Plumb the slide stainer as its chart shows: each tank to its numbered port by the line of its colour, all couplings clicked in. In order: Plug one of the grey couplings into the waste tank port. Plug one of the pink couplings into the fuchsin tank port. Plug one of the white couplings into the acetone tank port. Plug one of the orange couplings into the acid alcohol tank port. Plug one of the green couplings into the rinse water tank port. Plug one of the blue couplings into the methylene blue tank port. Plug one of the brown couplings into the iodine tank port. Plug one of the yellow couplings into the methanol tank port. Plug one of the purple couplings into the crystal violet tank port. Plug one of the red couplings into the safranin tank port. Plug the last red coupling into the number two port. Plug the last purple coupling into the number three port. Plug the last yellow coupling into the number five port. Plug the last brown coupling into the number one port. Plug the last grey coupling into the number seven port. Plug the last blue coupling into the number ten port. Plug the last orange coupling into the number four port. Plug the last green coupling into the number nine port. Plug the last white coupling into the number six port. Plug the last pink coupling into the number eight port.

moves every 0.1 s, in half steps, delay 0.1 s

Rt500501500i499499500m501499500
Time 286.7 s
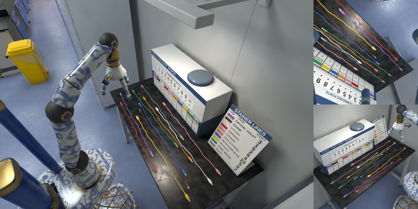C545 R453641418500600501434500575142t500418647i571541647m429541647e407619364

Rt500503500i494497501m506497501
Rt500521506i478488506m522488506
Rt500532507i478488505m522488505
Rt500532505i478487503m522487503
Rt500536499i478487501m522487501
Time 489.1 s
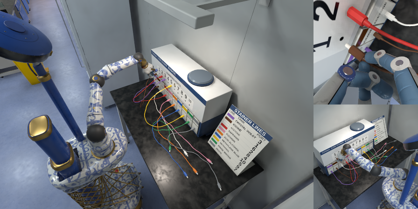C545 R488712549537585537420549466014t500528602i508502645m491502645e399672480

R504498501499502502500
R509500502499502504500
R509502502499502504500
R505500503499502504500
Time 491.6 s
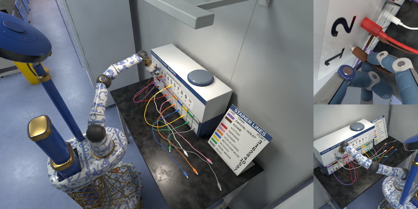C545 R494711552534587535417545467018t500528602i508508646m491508646e410674481

R523496509
R525494508
R522496507t500500499
R514500505
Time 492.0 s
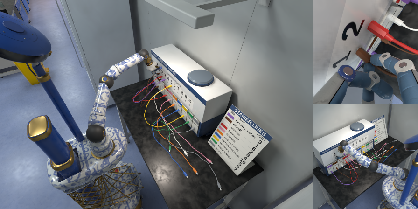C545 R496710553534588534417545467022t500528602i508513647m491512647e415675481

R504506499t500500501
R495512495
R490512494i487490492m513491492
R492508494i488495494m513495494
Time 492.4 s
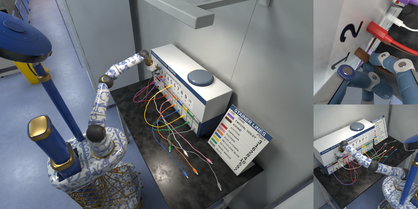C545 R495711553534587535417545467019t500528602i508509646m491509646e412675481

R495504497
R498502499
hold
hold
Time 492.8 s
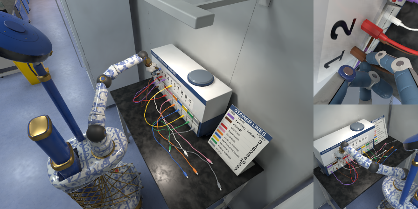C545 R494712552534587535417546467015t500528602i508505645m491504646e410674482

Rt500500499i506504500m496503500
Ri509505499m493504500
Ri508506499m491506499
Rt500500501i505503500m494504500
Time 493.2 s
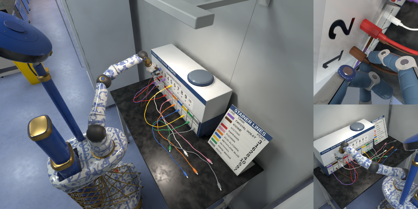C545 R494712552534587535417546467023t500528601i513508645m486506645e409674482

Ri499499502m501500501
Ri497498502m504498502
Ri496497501m505498501
hold
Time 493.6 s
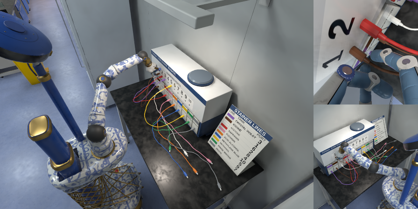C545 R494712552534587535417546467025t500528602i514508646m485508647e409674482

hold
R495484489500502500500
R494470477500506500500m501500500
R497466455498512500500
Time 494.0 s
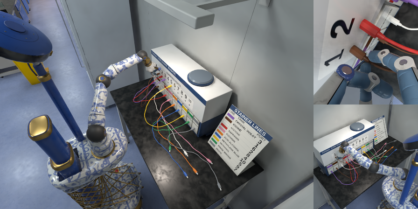C545 R494710551535587535417546468021t500528603i512507646m488507647e408673481

R507468436496518499500e473486492
R519476419495520497500
R528486408493522498500
R537494402491522498500
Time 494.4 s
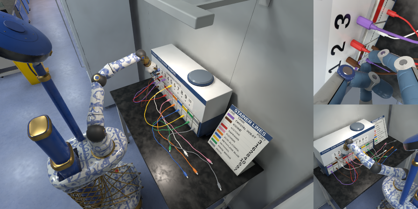C545 R496704535540587528414546478021t500528602i512507646m488507647e403669479

R539500401491522498500
R541508403489522499500
R544510404489520499500t500500499
R546514406491520498500t500500498
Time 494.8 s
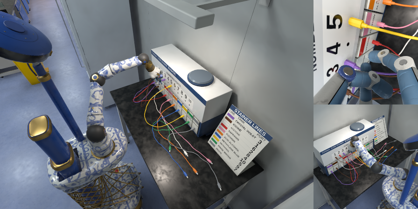C545 R505705514545588516412546490021t500528603i512507646m488507647e402667478

R548514403491522498500t500500499
R546516406491522498500e525512508
R544516406494522500500t500500501e529510507
R544516406498522499500t500500501e532506502
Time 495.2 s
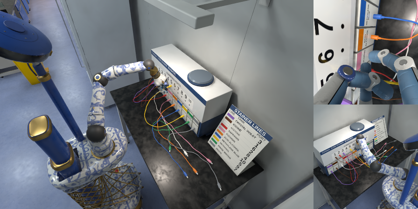C545 R516708493547588504412547501021t500528601i512507646m488507647e406668478

R544518406498522499500
R542520407500522500500
R542520407502524500500
R542520405505524497500
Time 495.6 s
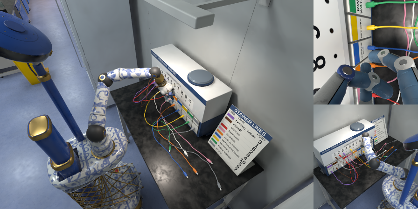C545 R525712472547588496413547516021t500528602i512507646m488507647e414669478

R542522407507526496500t500500499
R540524405511528495500
R538528408513528495500
R538528406513528493500
